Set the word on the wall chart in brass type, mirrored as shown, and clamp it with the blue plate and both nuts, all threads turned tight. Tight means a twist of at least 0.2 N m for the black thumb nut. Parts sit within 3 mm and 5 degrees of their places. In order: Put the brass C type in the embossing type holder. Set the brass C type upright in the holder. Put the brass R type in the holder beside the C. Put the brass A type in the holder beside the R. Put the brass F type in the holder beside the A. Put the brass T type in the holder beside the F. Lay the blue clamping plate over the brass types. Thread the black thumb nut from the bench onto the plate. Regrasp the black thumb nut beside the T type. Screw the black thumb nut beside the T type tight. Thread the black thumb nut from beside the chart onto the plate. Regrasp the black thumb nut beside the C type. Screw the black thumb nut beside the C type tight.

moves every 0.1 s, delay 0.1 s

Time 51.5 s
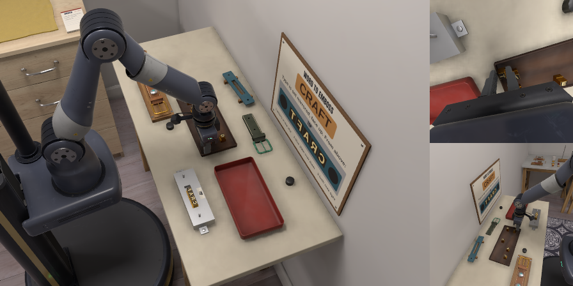C551 R491773462500600500465500594022e436650448

hold
R500500499500500500485
hold
hold
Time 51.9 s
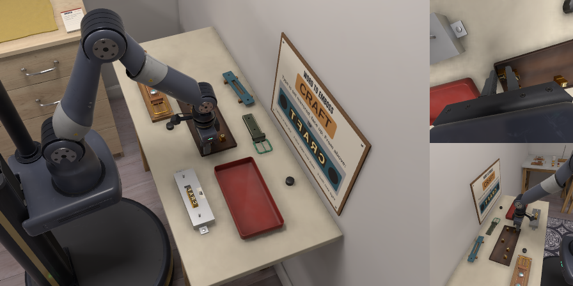C551 R491773462500600500465500594015e437650448

R500499500
hold
hold
hold
R499488499
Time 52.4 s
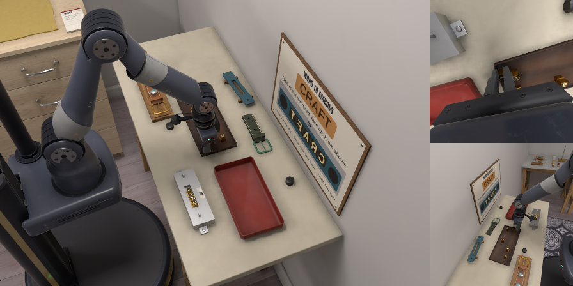C551 R491773462500600500465500594013e437650448

R499476498500502500500
R495472489500512500500
R491475479500523501500
R489483474500530500500
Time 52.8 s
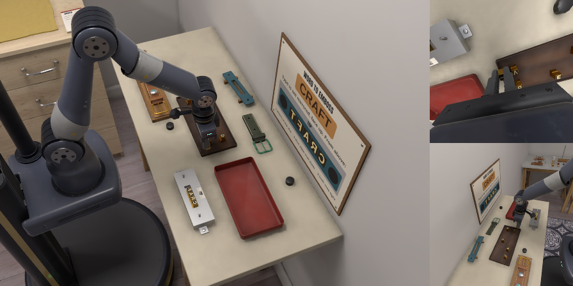C551 R490765460501600500472500596013e431647445

R489492474500534500500
R489497476500535500500
R490498477500534500500
R490499477500534500500
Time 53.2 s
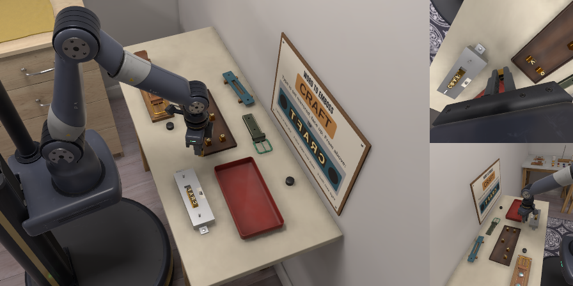C551 R485760448500600500527500596013e423644440

R491499477500534500500
R490499477500535500500
R490500476500535500500
R489503473500534500500
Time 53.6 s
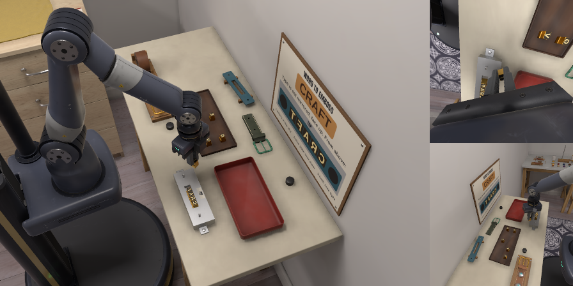C551 R481760440500600500566499575013e420643437

R490506471500531500500
R492510478499521501500
R497513487499510501500
R499512494
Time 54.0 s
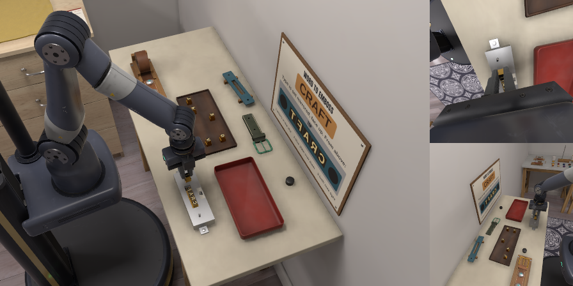C551 R477763429500600500592500540013e419643434

R500507498500501499500
hold
R500500500500500500500
hold
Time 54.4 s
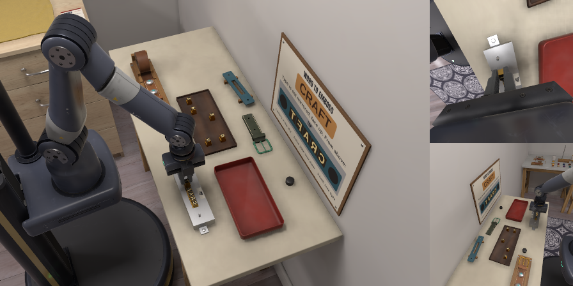C551 R477766427500600500593500537013e422644433

hold
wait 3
R500500498
R501501496
R501502496
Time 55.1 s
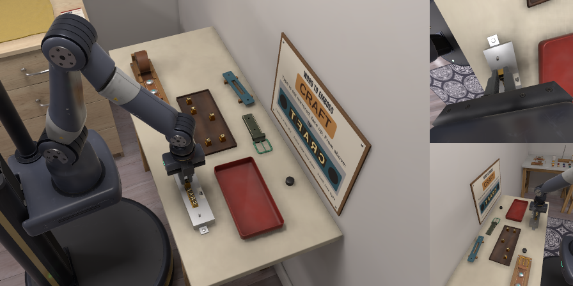C551 R477767427500600500593500537013e423644433

R501504498
R500505499
R500506500
R499505500
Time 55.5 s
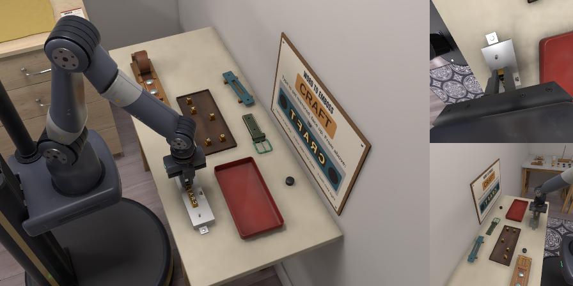C551 R478768426500600500593500537013e425645432

R500504500
R500503500
hold
hold
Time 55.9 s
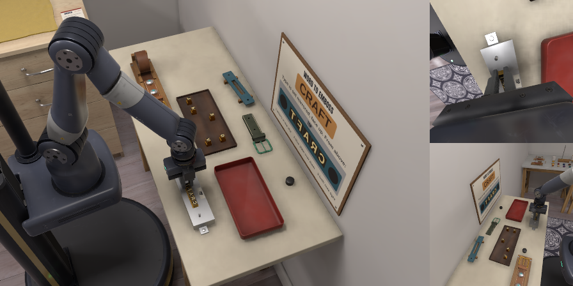C551 R478770426500600500593500537013e426645432

hold
R500500500500500500510
R500500500500500500509
hold
hold
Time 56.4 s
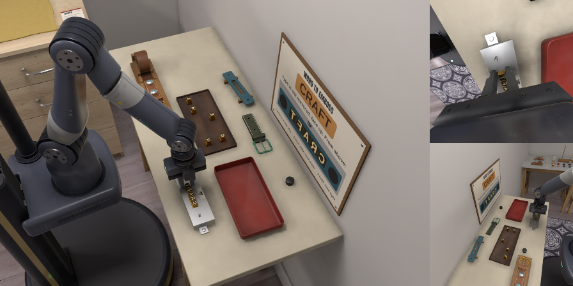C551 R478770426500600500593500537022e426645432

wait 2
R500489501
R501478505500500500532
R507477520
R513483537500499500500
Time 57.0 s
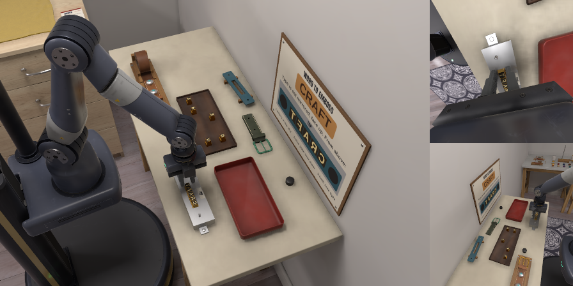C551 R479765428500600500593500537027e421643434

R517490548
R517495551500499500500
R517498552501498500500
R517498552
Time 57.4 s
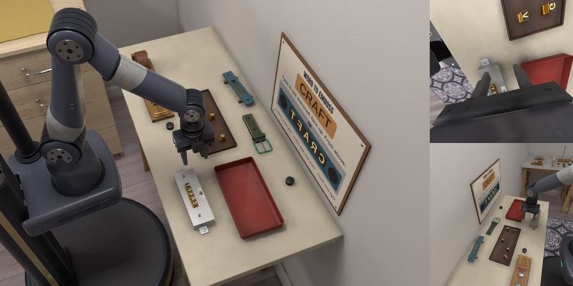C551 R486761449500600499592500538054e425645442

R518498552501499500500
R518498552501499500500
R518499552501498500500
R518500552500498500500
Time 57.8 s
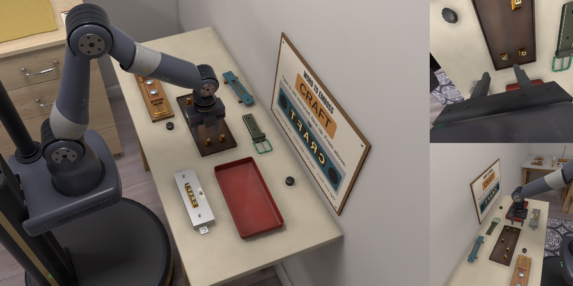C551 R492760468500600500592500540054e430647448

R518502552
R518503552501498500500
R518503551
R518503551501498499500
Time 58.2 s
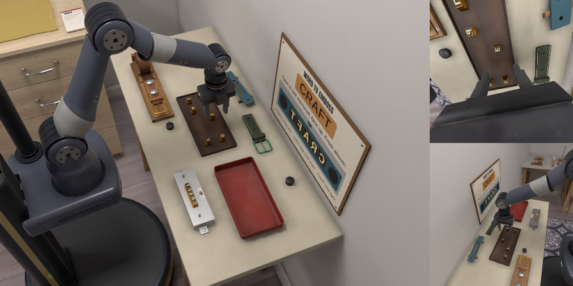C551 R501761494499600499590501543054e440656462

R518504551
R517504551
R517503550501499500500
R516504546
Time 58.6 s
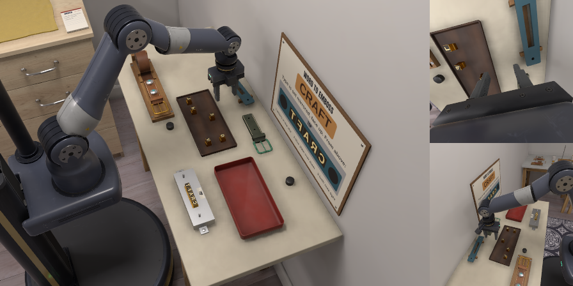C551 R509763517500600499590500544054e448667475

R513505537
R509506526
R504506513
R501506504
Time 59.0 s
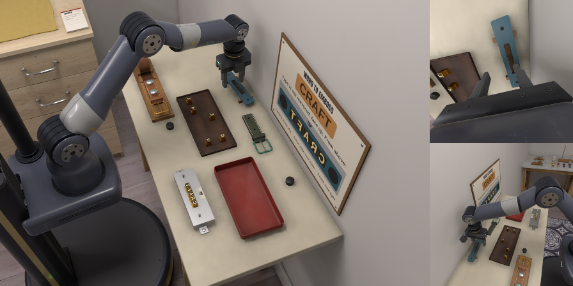C551 R514765531500600500589500545054e452677482

R500503500
hold
hold
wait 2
R500499498
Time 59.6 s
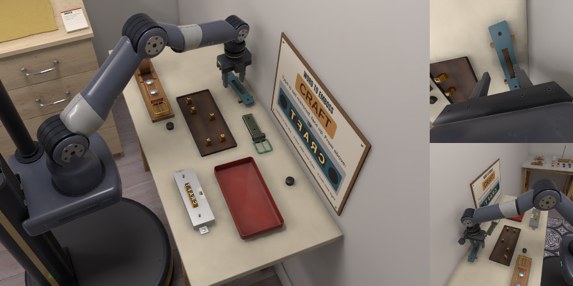C551 R514767532500600500589500545054e452677482

R500499497
hold
R499499499
hold
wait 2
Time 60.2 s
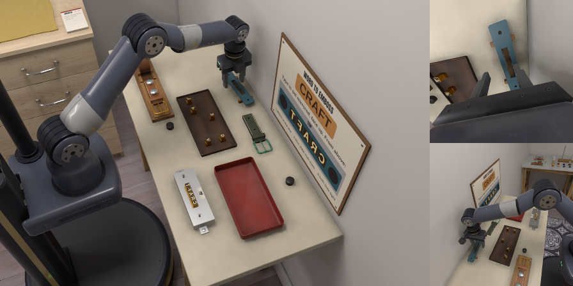C551 R514767531500600500589500545054e452677482

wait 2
R499507499500499500476
R499514499500498500500
R500513500
R500508500
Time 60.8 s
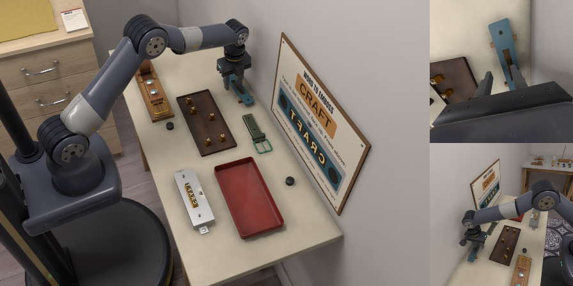C551 R514771531500600500589500546032e453679483

hold
hold
hold
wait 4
R500501499
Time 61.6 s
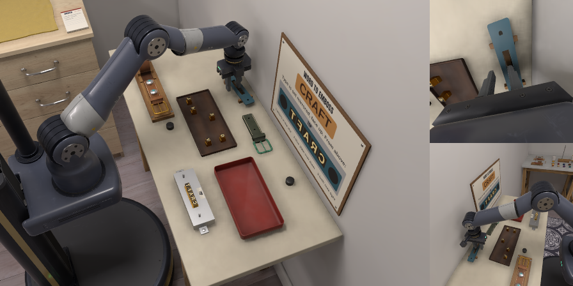C551 R514772531500600500589500546030e453679483

R500503499
R500504499
R499503499
hold
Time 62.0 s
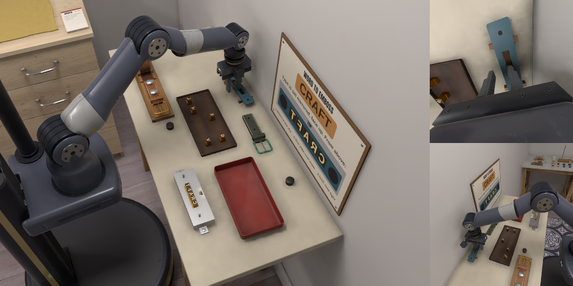C551 R514774531500600500589500546030e454680483

hold
R499499499
R496499497
R492499495
R491499495
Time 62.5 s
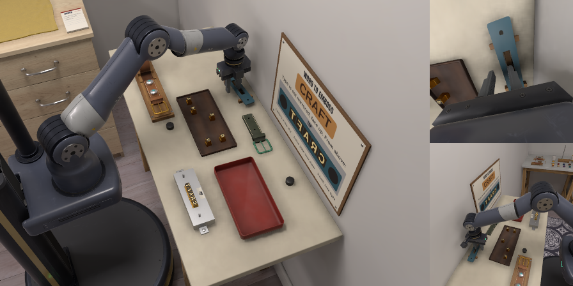C551 R513774531500600500589500546030e453678483

R492499496
R495499497
R497499497
hold
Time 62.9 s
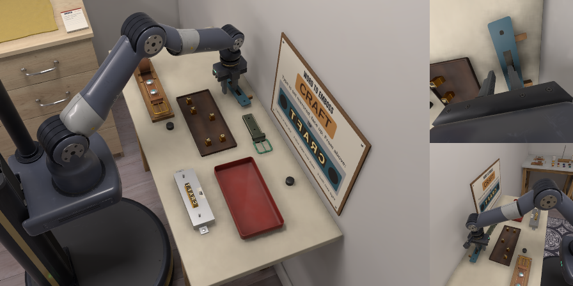C551 R510774530500600500589500546030e451676482

hold
hold
R500491500500500500524
R502483501
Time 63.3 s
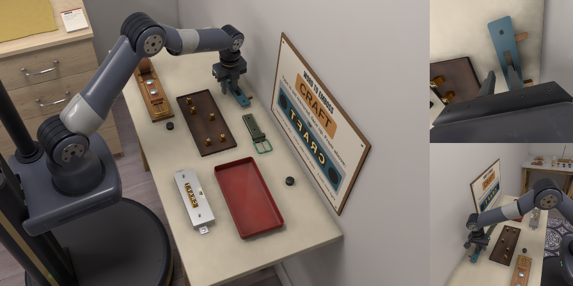C551 R510773529500600500589500546031e451676482

R507484503
R511490505
R511495505
R507498503
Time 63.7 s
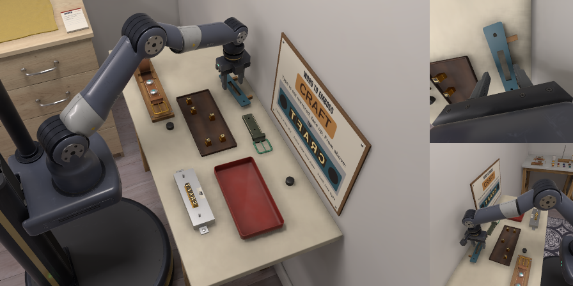C551 R514768532500600500589500546054e453678482

hold
R500499499
hold
hold
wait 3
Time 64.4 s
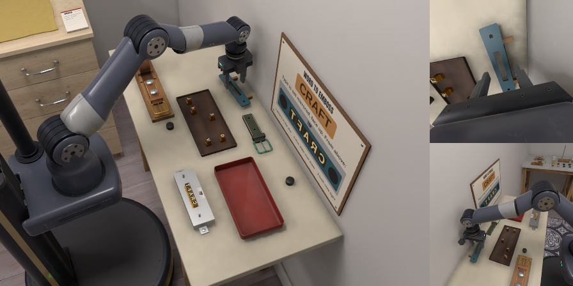C551 R515768532500600500589500546054e453678483

R500507499
R500514499
R500514499
R500508500
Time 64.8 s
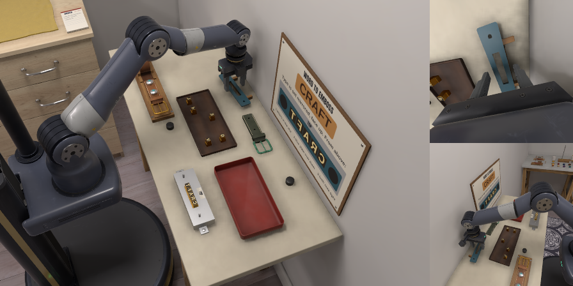C551 R515773532500600500589500546054e454680483

R499504500
R499502499
hold
hold
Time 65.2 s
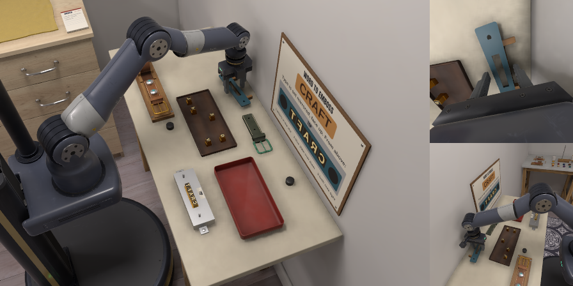C551 R515774532500600500589500546054e454681484

R500499499500500500474
hold
hold
hold
